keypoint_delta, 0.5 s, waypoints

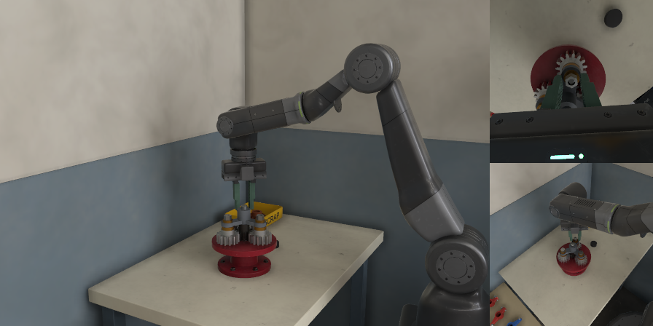R -4 392 1288, 1 100 0, 98 -1 22, 26. Base. Camera 1347, 0 21 98, 100 1 0

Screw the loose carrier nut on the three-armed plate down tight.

R501501500524499508474500493 B500500500
